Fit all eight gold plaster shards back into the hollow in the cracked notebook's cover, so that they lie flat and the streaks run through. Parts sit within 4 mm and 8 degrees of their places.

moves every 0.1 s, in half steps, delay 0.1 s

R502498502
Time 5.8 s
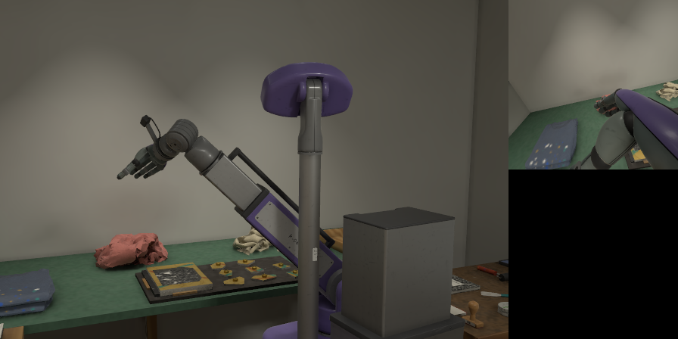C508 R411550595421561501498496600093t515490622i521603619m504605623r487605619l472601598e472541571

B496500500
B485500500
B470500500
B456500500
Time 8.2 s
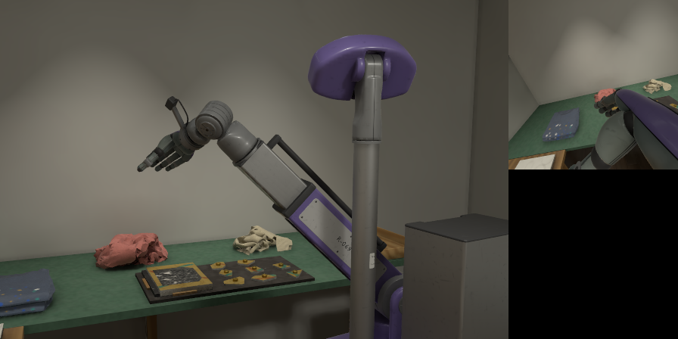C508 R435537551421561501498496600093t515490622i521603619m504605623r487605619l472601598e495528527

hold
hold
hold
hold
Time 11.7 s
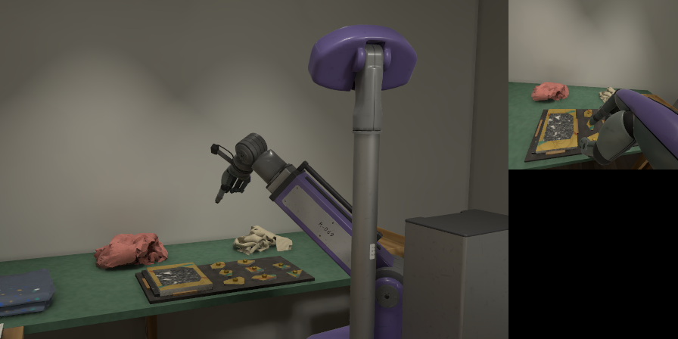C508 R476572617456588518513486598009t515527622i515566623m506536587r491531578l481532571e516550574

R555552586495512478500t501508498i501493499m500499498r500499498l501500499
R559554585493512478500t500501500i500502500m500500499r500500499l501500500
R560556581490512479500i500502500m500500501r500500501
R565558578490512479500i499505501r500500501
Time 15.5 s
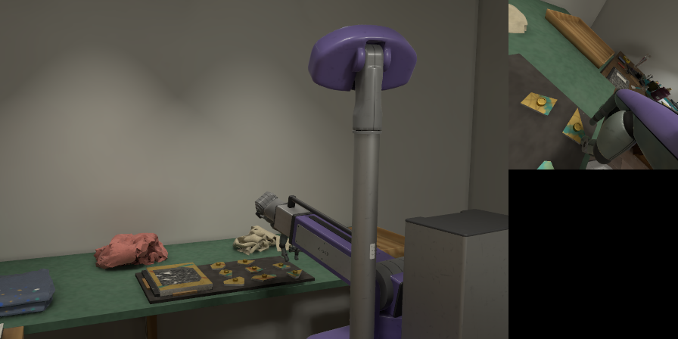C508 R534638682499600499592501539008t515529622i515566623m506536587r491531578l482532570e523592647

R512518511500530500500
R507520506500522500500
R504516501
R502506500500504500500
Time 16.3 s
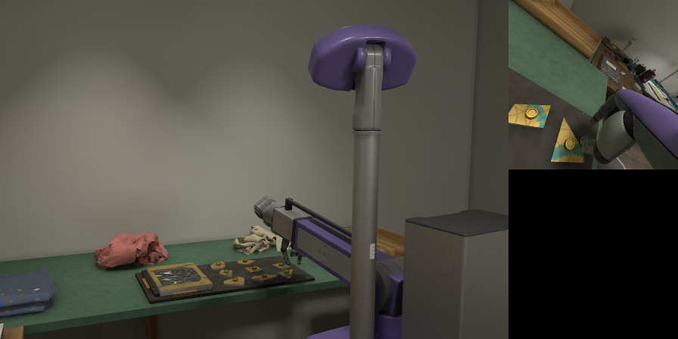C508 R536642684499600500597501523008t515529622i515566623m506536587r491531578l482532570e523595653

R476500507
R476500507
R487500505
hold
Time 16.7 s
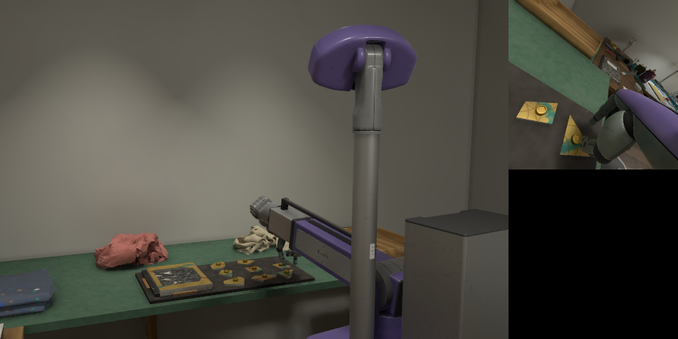C508 R532642685499600500597501523008t515529622i515566623m506536587r491531578l482532570e519595654

hold
hold
R494498499500494502500
R486498499500488502500
R486498499500486502500
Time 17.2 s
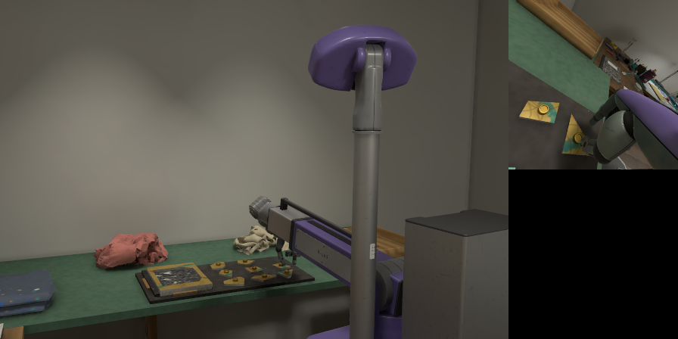C508 R531642685499600500597501524008t515529622i515566623m506536587r491531578l482532570e519595654

R492498500500490500500
R498498500500494500500
hold
hold
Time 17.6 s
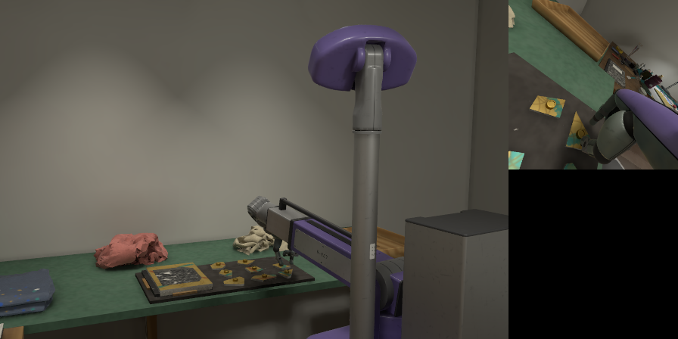C508 R529642685498600499595502531008t515529622i515566623m506536587r491531578l482532570e518595652

hold
R500502500
R500506500
R500510498
R502512498
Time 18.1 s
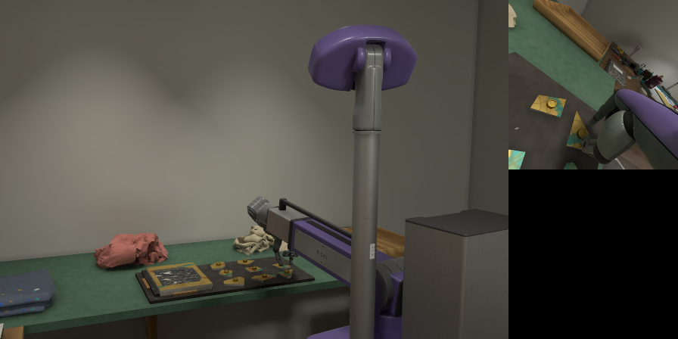C508 R528643685498600499595502531008t515529622i515566623m506536587r491531578l482532570e518596653

R502512498
R502510500
R502508500
R502508500
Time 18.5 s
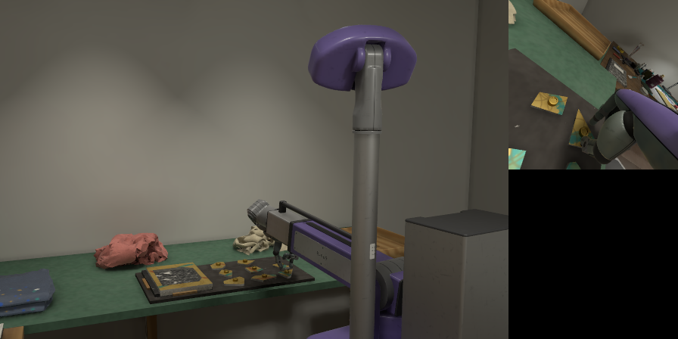C508 R529645685498600499595502531008t515529622i515566623m506536587r491531578l482532570e518598652

R502508498
R500506498
R500504498
R502504500
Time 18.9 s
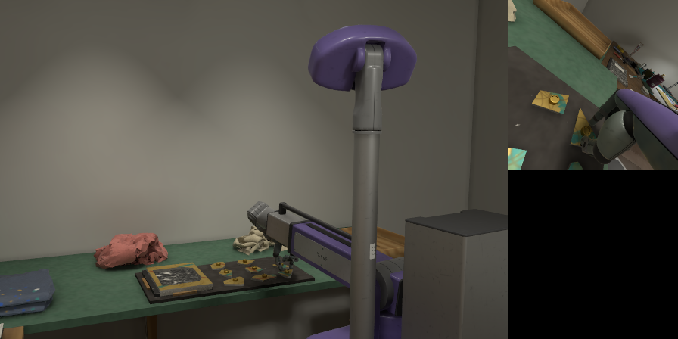C508 R529647685498600499595502531008t515529622i515566623m506536587r491531578l482532570e518599652

R502506500
R502506500
R500504498
R502504498
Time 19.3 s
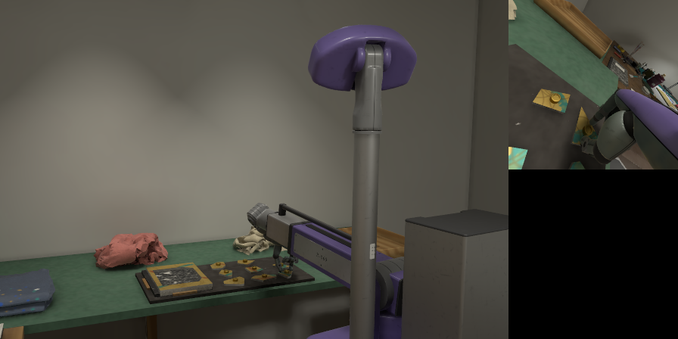C508 R528648685498600499595502531008t515529622i515566623m506536587r491531578l482532570e518600652

R502504498
R502504500
R500504500
R500506500
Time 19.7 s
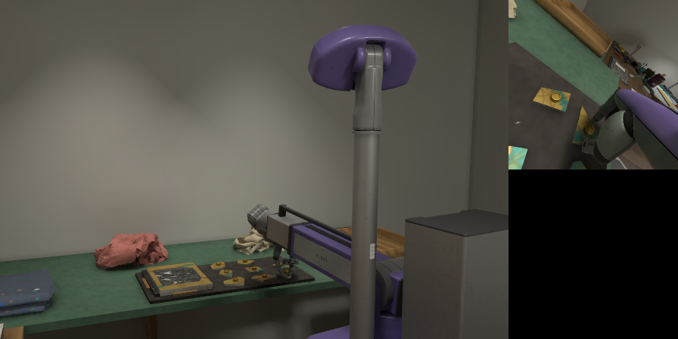C508 R528649685498600499595502531007t515529622i515566623m506536587r491531578l482532570e518601652

R502498500
hold
hold
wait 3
R502498498
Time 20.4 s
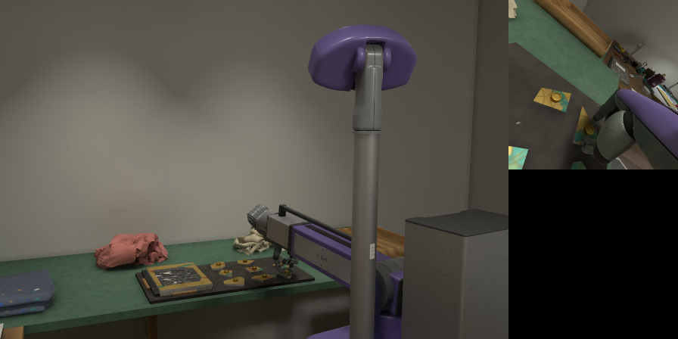C508 R528649685498600499595502531008t515529622i515566623m506536587r491531578l482532570e518601652

R502496498
hold
Rt500502500i500498500
R500502498t500506500i501495499
Ri501495499
R502502498t500505500
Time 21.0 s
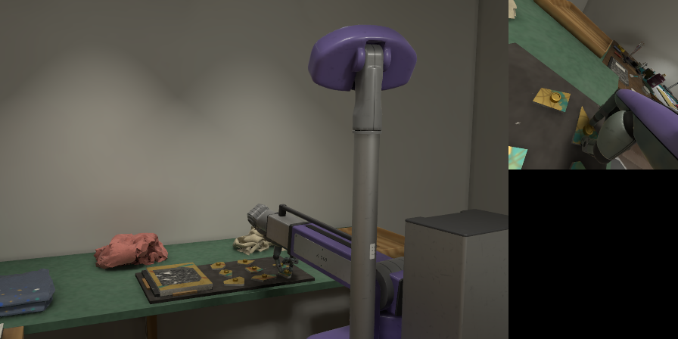C508 R529649685498600499595502531005t515530622i515565623m506536587r491531578l482532570e518601652

R502502500t499505500i499505501
Rt500505500i499506501
hold
Rt500503499i500499500m500500499r500500499
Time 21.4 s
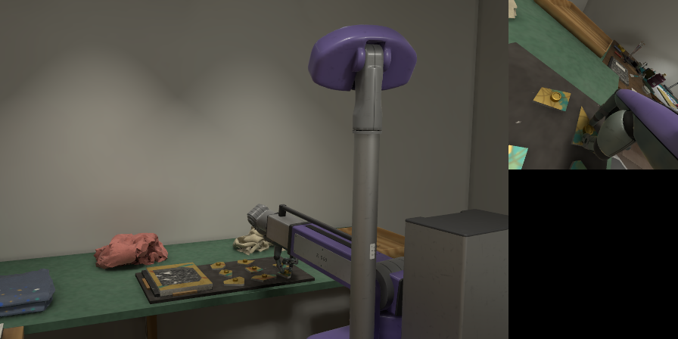C508 R528649685498600499595502531003t515534623i515567623m506536587r491531578l482532570e518601652

Rt501507497i501493499m500499497r500499497l501500499
Rt501510495i501489498m501498496r500499496l501499496
Rt501510496m501498496r500499496l502499496
Rm500498496r500499496l502499496
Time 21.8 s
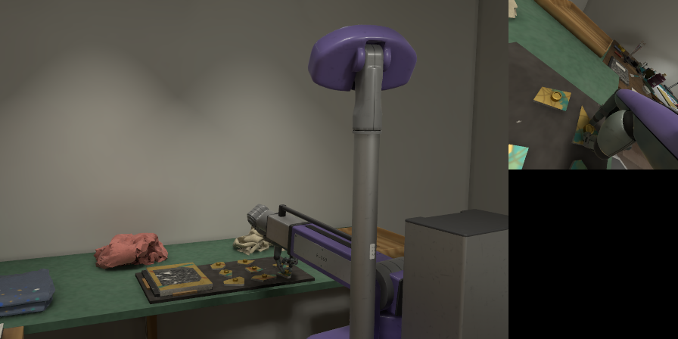C508 R528649685498600499595502531000t515536621i515564622m506535584r492531576l482532568e518601652

Rm500498496r500499496l502500496
Rm500498496r500499496l501499496
Rm500499496r500499496l501499496
R502496500m500499496r500499496l500499496
R504488501m500499496r500499496
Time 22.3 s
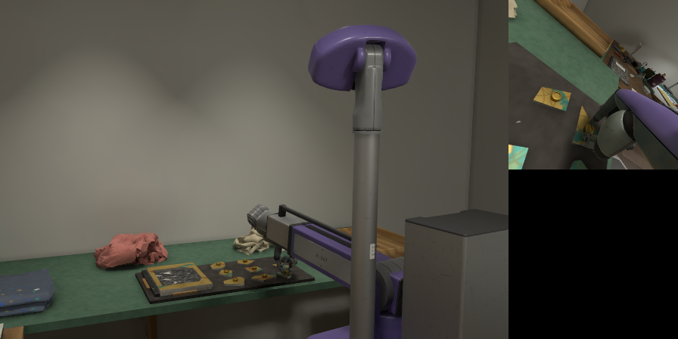C508 R528649685498600499595502531000t515536621i516564622m507533578r492529571l484530562e518601652

R502476500i501493499m500499496r500499496l500500498
R502468498m500499496r500499496l501501498
R500476498500498500500
Rt500509497i501491498m500500497r500500497l500501499
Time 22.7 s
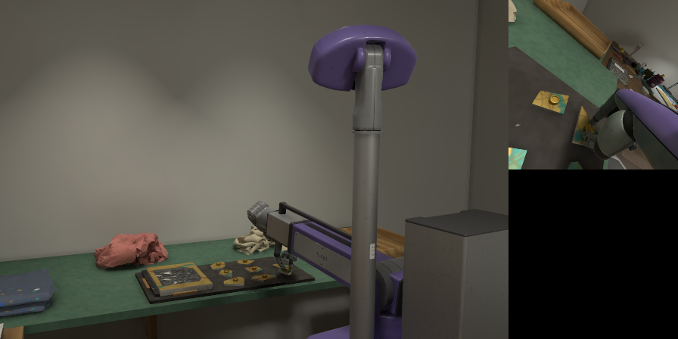C508 R529645685498600499595502531000t515537621i515564623m507531574r492528567l483530558e518597652

hold
R502498500
Rt501509497m500501498r500501498
R500492500500496500500
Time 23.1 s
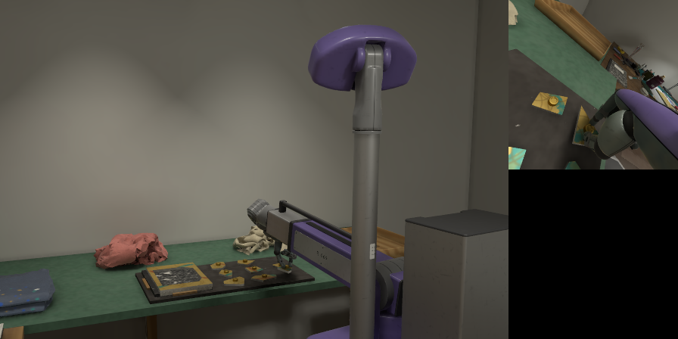C508 R528644685498600499595502532000t515537621i515564622m507532572r492528566l483531557e518597652

R494480499500486500500
R484472498502476500500
R472468498502466500500
R460474497500462500500
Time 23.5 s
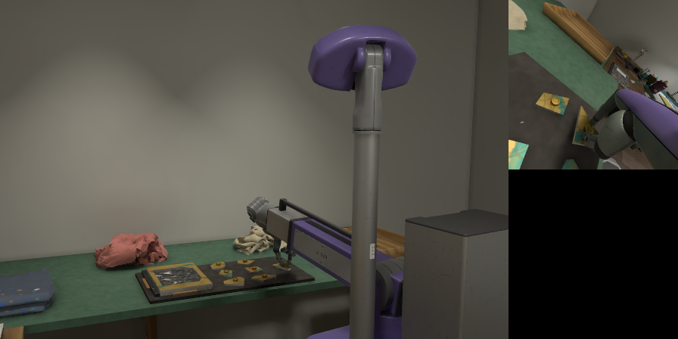C508 R527642685498600499592502539000t515537621i515564622m507533570r492529565l483531557e517595650

R449482499500458500500
R439492499500458500500
R429498498502458500500
R423498497502458502500
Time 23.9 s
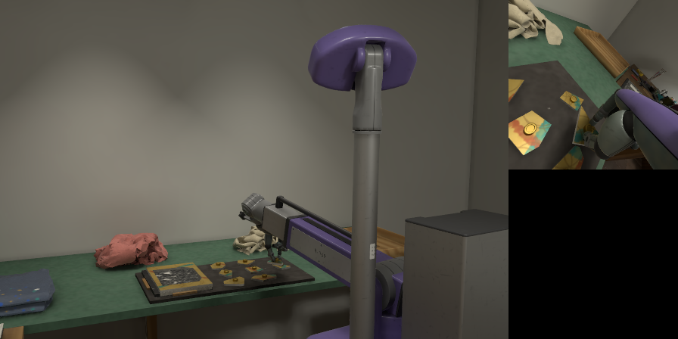C508 R516638685499600499576501565000t515537621i515564622m507533570r492529565l483531557e511592644

R420498499502458502500
R420498499500458502500
R420500499500458500500
R421498497502458502500
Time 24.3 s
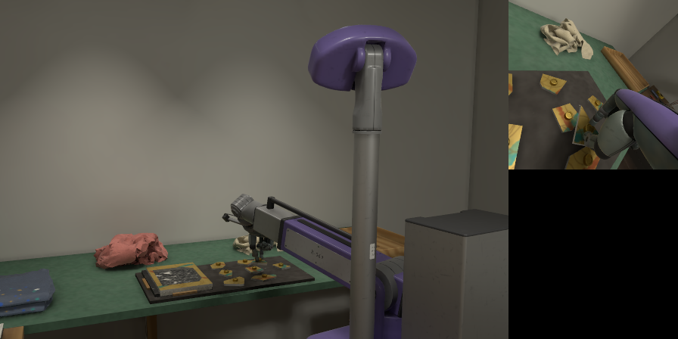C508 R500638685499600499555501583000t515537621i515564622m507533570r492529565l483531557e503592641

R421498497502458502500
R420498499502460502500
R422498499500460502500
R420498499500458502500
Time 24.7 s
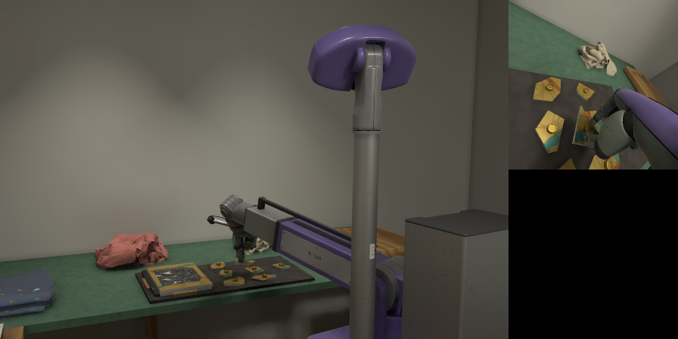C508 R484638685500600499531501595000t515537621i515564622m507533570r492529565l483531557e496592640

R420498499500458502500
R420498499502458502500
R420498499502458502500t502509497r500500498l501500500
R422498499502458502500
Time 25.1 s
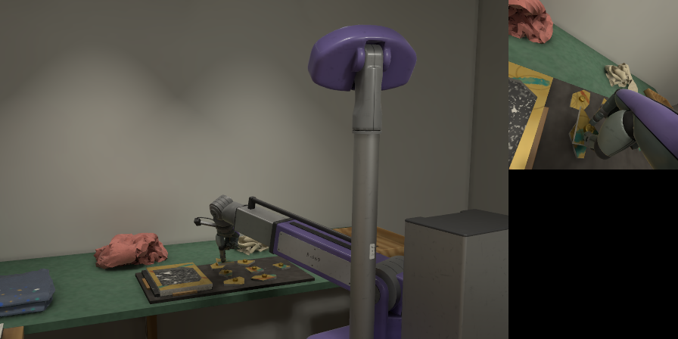C508 R471638684500600499507501600000t515537621i515564622m507533570r492529565l483531557e490592640

R421498497499460504500
R421498497499458504500
R422498499500458502500
R422498499500458502500
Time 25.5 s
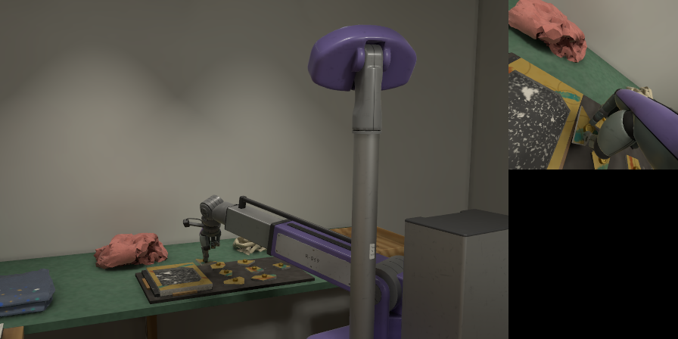C508 R453638684500600499476501597000t515537621i515564622m507533570r492529564l483531556e481592642

R420498499500458502500
R425498498500458502500
R433498499500458502500
R445500500499458504500
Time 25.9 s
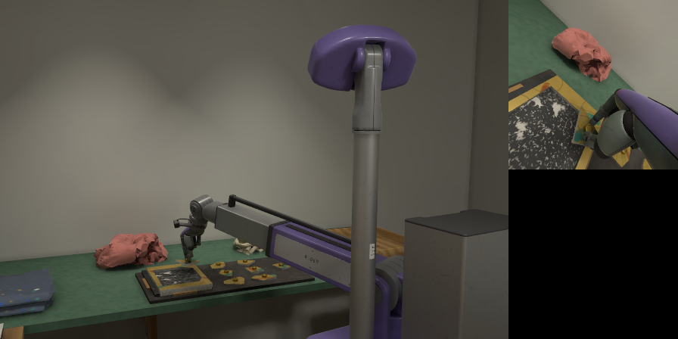C508 R438638684501600499450501587000t515537621i515564622m507533570r492529564l483531556e473591646

R459506499499458504500
R476514499500464502500
R488520499500472502500
R496518501500482502500
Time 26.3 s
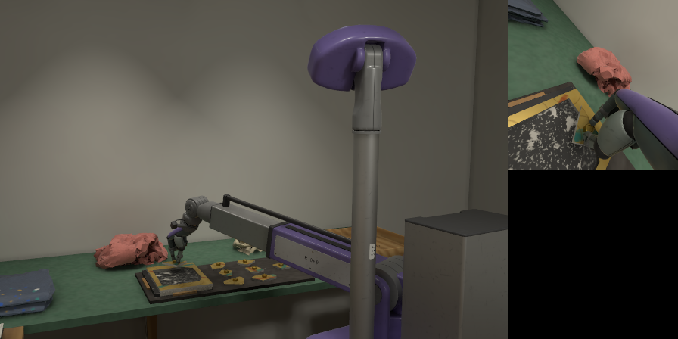C508 R430640684500600499431501573000t515537621i515564622m507533570r492529564l483531556e471593650

R500510500
hold
hold
hold
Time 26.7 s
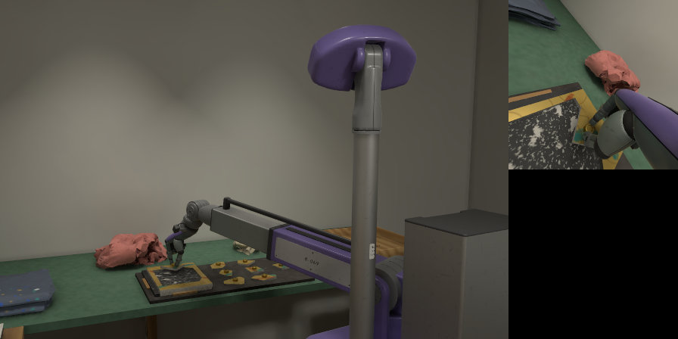C508 R429642684499600499426501567000t515537621i515564622m507533570r492529564l483531556e472595652

hold
R502498502
R503500505498500498500
R503502507498498498500
R503502505
R503502503
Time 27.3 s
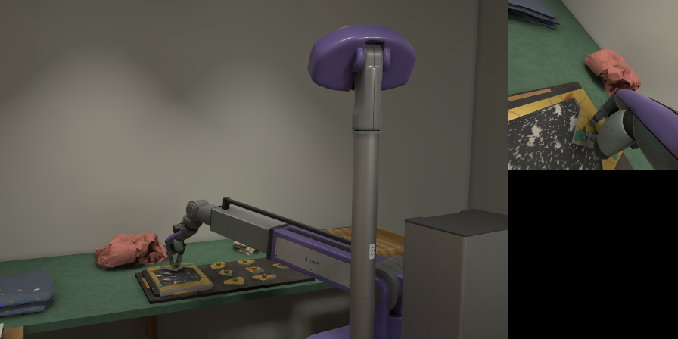C508 R429643685501600498425502566000t515537621i515564622m507533570r492529564l483531556e471595653

R502504500
R502506500
R502508498
R502504500
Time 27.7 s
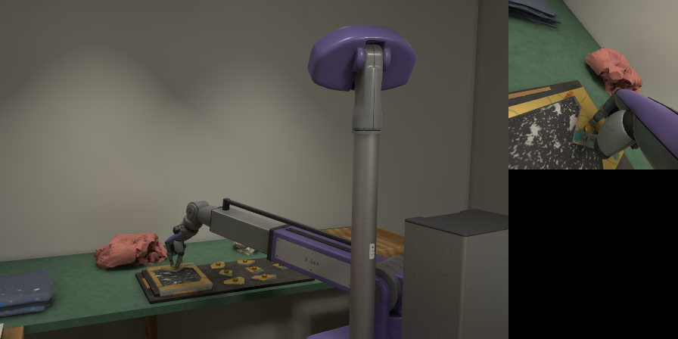C508 R429644685501600498425502566000t515537621i515564622m507533570r492529564l483531556e471596654

R502502502t501508498i501491498
hold
R502498502
hold
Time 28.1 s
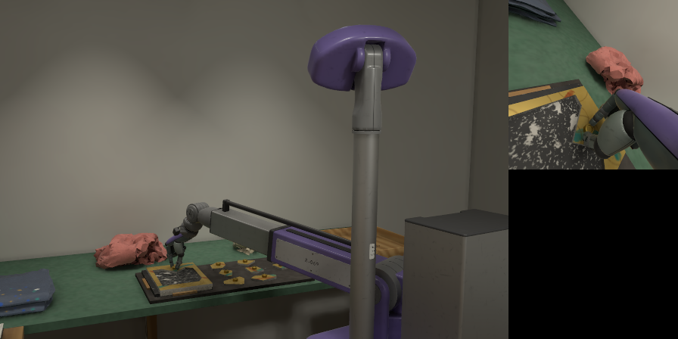C508 R429646686501600498425502566000t515536622i516564622m507533570r492529564l483531556e471597654

hold
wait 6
Rt501505498i501496499r500500499
R502498498t500501500i500501500r500500501
Rt500499500r499500500
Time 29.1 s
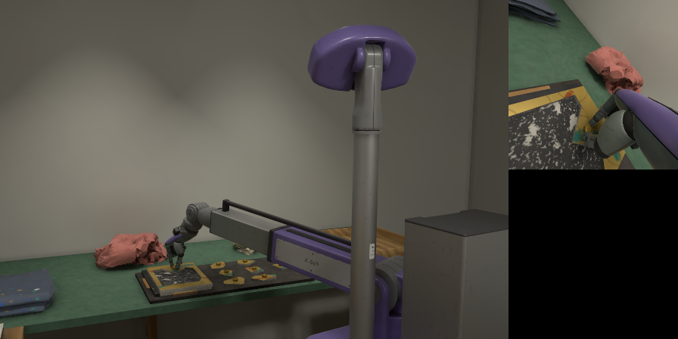C508 R429645686501600498425502566000t515536622i516564622m507533570r492529564l483531556e471597654

Rr500500499
Rt500498500i500501500r500500499
hold
Rt500497500i500503500
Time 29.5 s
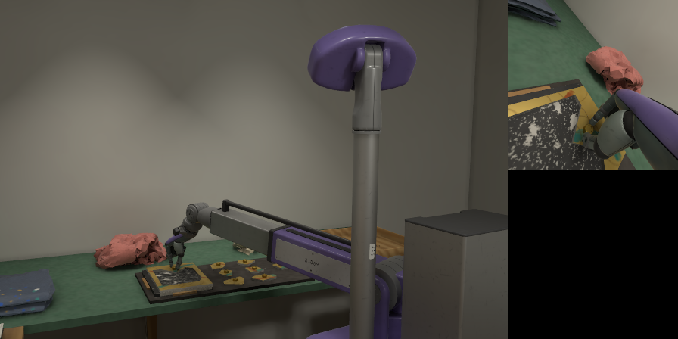C508 R429646686501600498425502566000t515534622i516566622m507533570r493528565l483531556e471597654

Rt500496500i500503500m500500503r500500502l500500502
Rt500493500i500504501m500500507r499500503l499500505
Rm500502511r499502509l499501510
Ri499501500m500503508l499500506
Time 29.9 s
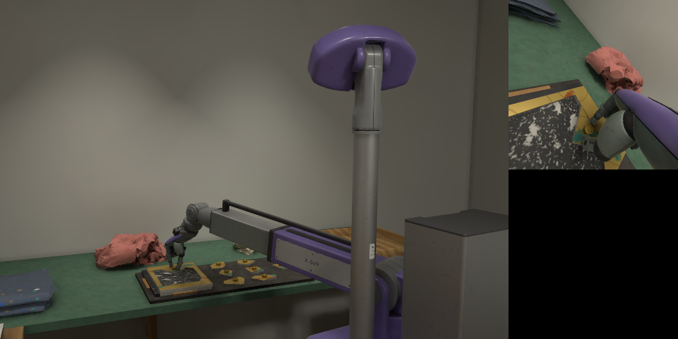C508 R429646686501600498425502566007t515529622i516570623m507532574r492528567l483531559e471597654

R504490501500498500500i499499500m500501505r500501505l500500504
R504478501500496500500i499498500m500501503r500501503l500500505
R511470505500494500500t500502500i500499500m499502506r500501504l500501506
R521470509500492500500t501508498i501494499m499501504r500501502l500501504
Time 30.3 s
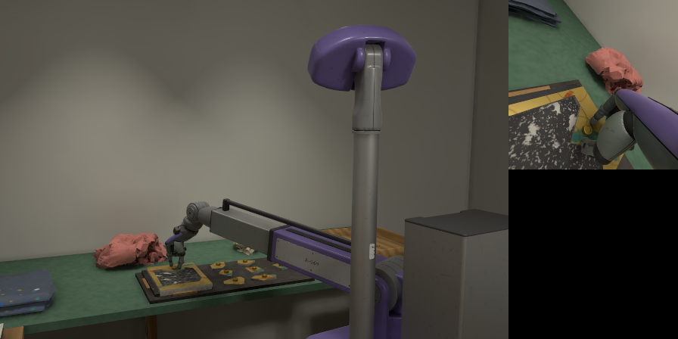C508 R430643686501600498424502565010t515527622i515569623m507534582r492530575l482531566e472595655

R538478521500490500500t500502500i500497500m499501504r500501502l500501503
R555486531500488500500
R571494542500488500500
R582496547500488500500
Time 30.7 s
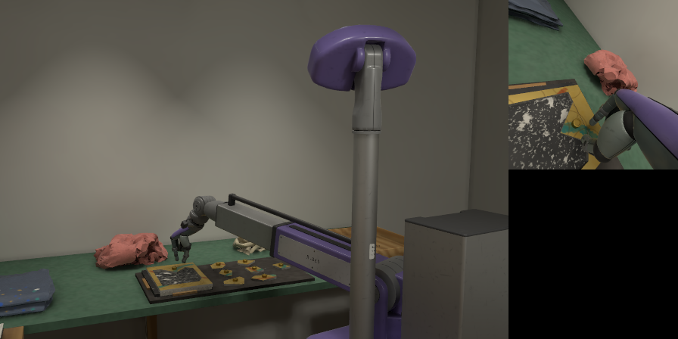C508 R437640690501600498420502560006t515530622i515566623m506536586r492532578l482532570e480593661

R589498552502490500500
R593496553502490500500
R589498551500490500500
R578498544500490500500
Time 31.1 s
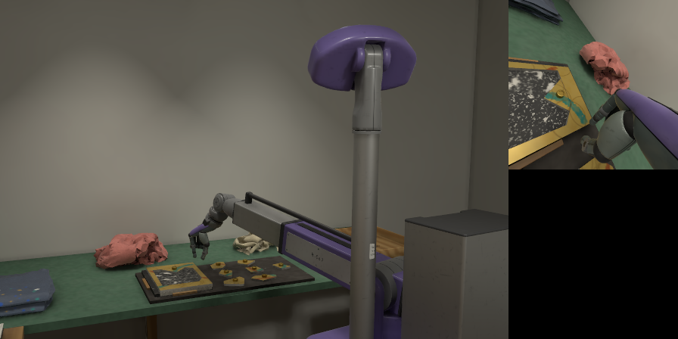C508 R454640700501600499416501554007t515529622i515566623m506536587r492532578l482532570e495593670

R566504537500490500500
R551512530500488498500
R534520520500490498500
R520524511500492500500
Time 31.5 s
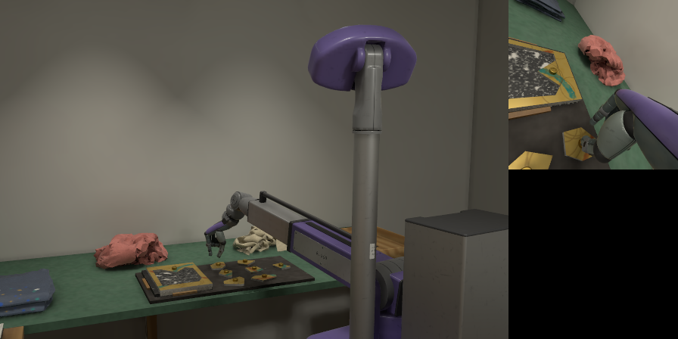C508 R465642707502600499412502547007t515529622i515566623m506536587r492532578l482532570e504595677

R509520504
R506512501
hold
hold
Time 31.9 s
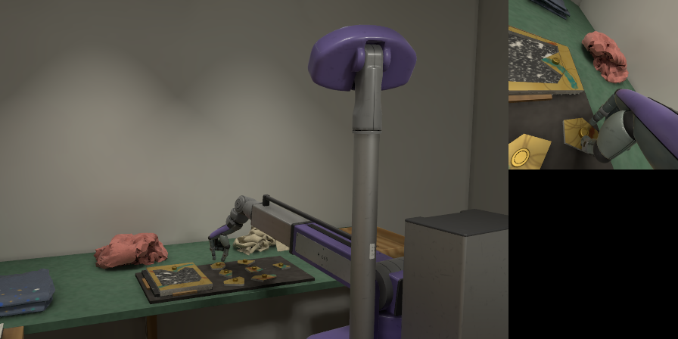C508 R467645708501600499411502545007t515529622i515566623m506536587r492532578l482532570e506597678

hold
R502504498
R503514497
R503518497
R502514498t500502500i501498500
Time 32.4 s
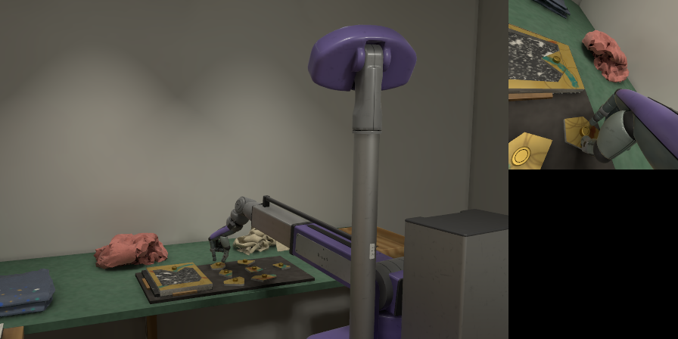C508 R467647708501600499411502545007t515529622i515566623m506536587r492532578l482532570e506599678

R502508500t500505499i501495499
R502504500
Rt500505500
Ri499506501
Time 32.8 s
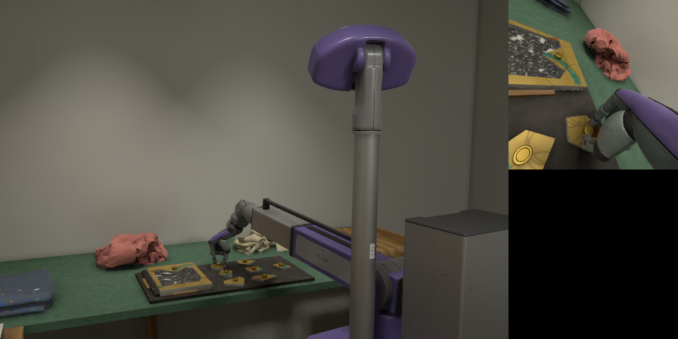C508 R467649708501600499411502545002t515533622i516563622m506536587r492532578l482532570e506601678

Rt500502499i499503500
Rt500506497i500498499m501499497r500499497l501500498
R500500498t501508497i501492499m501498496r500499496l502499496
Rm501498496
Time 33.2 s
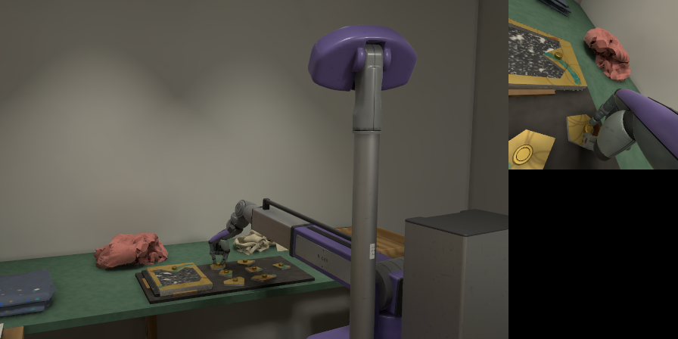C508 R467649708501600499411502545000t515536621i515564622m506535585r492531576l482532568e506601678

Rm500498496r500499496l502499496
Rt501508498i501492499m500498496r500499496l501499496
Rt501510497i501491498m500498496r500499496l501499496
Rm500499496r500499496l501499496
